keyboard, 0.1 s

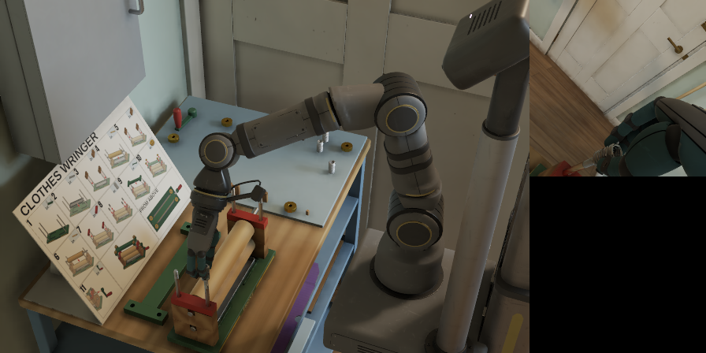R -116 1027 948, 0 100 0, -40 -1 -92, 10, tips 12 27 105, 18 51 105, 3 49 105. Base. Camera 1249, -1 65 76, 100 1 0

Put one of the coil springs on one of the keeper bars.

> f1 x10
